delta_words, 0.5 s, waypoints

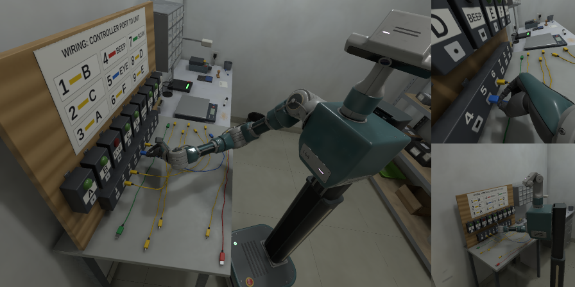R -212 703 693, -78 62 7, 9 0 100, 0, tips 14 40 123, 16 56 125, 7 45 64, -10 42 57, -22 42 51. Base. Camera 1562, 10 65 76, 99 -15 0

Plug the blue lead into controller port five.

R left 6 up 1 near 3 tipaway 0t504524489i505475488m500500500r499501499l500500500 B500500500
